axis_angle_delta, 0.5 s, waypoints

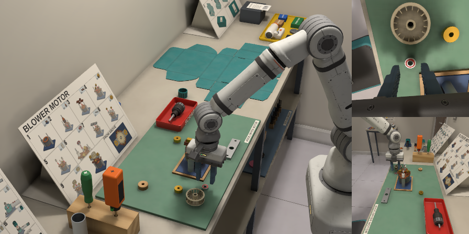R 506 152 53, 0 0 -100, 97 -26 0, 34. Camera 421 1345 1067, 12 -82 -55, -99 -14 0

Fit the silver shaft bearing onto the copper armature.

position: -0.1 0.0 -3.1; rotation: 0.76 -0.64 -0.05 0.1
